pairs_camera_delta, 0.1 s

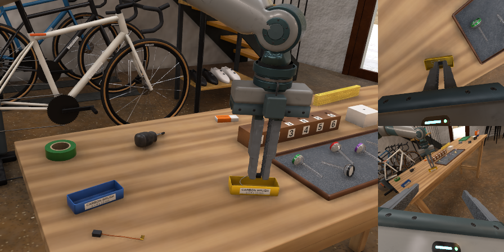R 94 153 150, 17 2 99, 83 54 -15, 128. L 129 83 696, -6 92 40, 100 5 5, 12. Camera 388, 6 -92 -40

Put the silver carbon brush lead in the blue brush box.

R: position x=+0 y=+0 z=+0 rotation rx=+0.0 ry=+0.0 rz=-0.1 | L: position x=-18 y=-32 z=-19 rotation rx=+0.1 ry=-2.8 rz=-1.2 grip=-3
